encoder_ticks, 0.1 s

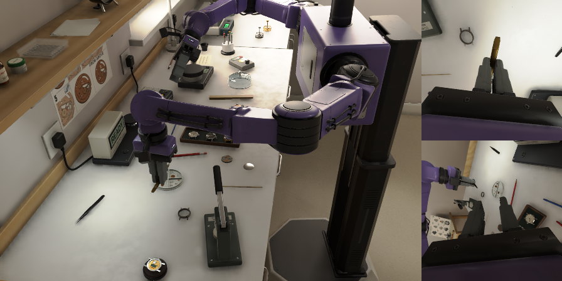R joints 96 52 88 110 103 38 24, 533 -15 1116, 30 81 -50, 40 -58 -71, 30. L joints 107 56 71 86 67 103 69, 559 339 1004, 0 0 -100, 96 -29 0, 10. Torso joints 776. Base. Camera 394 1117 1674, 3 -81 -58, -100 -1 -4
3143,2635,3046,3303,3218,2485,2322,30,3260,2684,2855,3027,2812,3219,2836,10,776,0,0,2048

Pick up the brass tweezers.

3143,2636,3047,3304,3219,2485,2322,30,3263,2677,2853,3032,2816,3218,2798,0,776,0,0,2048
